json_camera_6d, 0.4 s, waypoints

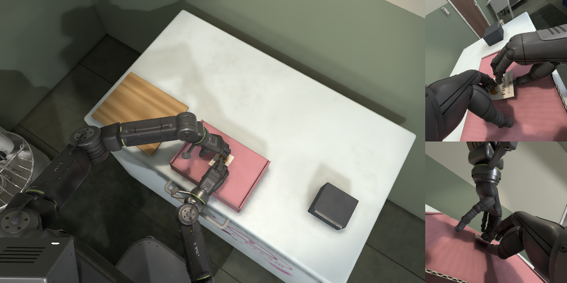R 16 84 1129, 35 -41 84, 49 -69 -54, 15, tips 12 25 104, 17 53 106, 4 53 105, -10 50 101, -23 51 92. L 2 51 1150, -8 44 90, -99 -9 -5, 70, tips 13 2 105, 18 -81 106, 3 -79 105, -11 -81 102, -23 -80 90. Base. Camera 1183, 0 -37 -93
{"right": {"position": [0.016, 0.084, 1.129], "rotation": [-0.800, -0.598, 0.039, 0.489, -0.689, -0.536], "gripper": 0.015, "thumb": [0.012, 0.025, 0.104], "index": [0.017, 0.053, 0.106], "middle": [0.004, 0.053, 0.105], "ring": [-0.010, 0.050, 0.101], "little": [-0.023, 0.051, 0.092]}, "left": {"position": [0.002, 0.051, 1.150], "rotation": [-0.059, 0.896, -0.441, -0.995, -0.089, -0.048], "gripper": 0.070, "thumb": [0.013, 0.002, 0.105], "index": [0.018, -0.081, 0.106], "middle": [0.003, -0.079, 0.105], "ring": [-0.011, -0.081, 0.102], "little": [-0.023, -0.080, 0.090]}, "base": [0.000, 0.000, 0.000]}

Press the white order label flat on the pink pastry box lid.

{"right": {"position": [0.011, 0.090, 1.126], "rotation": [-0.796, -0.603, 0.043, 0.504, -0.701, -0.504], "gripper": 0.024, "thumb": [0.013, 0.018, 0.104], "index": [0.017, 0.055, 0.105], "middle": [0.004, 0.054, 0.105], "ring": [-0.010, 0.055, 0.102], "little": [-0.023, 0.057, 0.092]}, "left": {"position": [0.001, 0.053, 1.154], "rotation": [-0.059, 0.893, -0.445, -0.994, -0.095, -0.058], "gripper": 0.071, "thumb": [0.012, 0.002, 0.104], "index": [0.018, -0.081, 0.105], "middle": [0.004, -0.083, 0.107], "ring": [-0.011, -0.080, 0.102], "little": [-0.024, -0.081, 0.090]}, "base": [0.000, 0.000, 0.000]}
